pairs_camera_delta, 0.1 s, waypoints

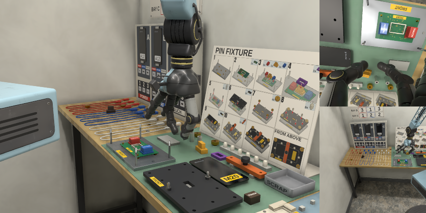R 56 64 898, -1 96 26, -55 -23 81, 22, tips 0 -24 176, 30 125 157, 0 22 178, -30 125 157. Base. Camera 350, 0 -97 -23

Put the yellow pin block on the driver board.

position x=+28 y=-2 z=+8 rotation rx=+0.6 ry=-26.1 rz=-5.5 grip=+1 thumb thumb_x=+0 thumb_y=-1 thumb_z=+0 index index_x=+0 index_y=+0 index_z=+0 middle middle_x=+0 middle_y=+0 middle_z=+1 ring ring_x=+0 ring_y=-1 ring_z=+1
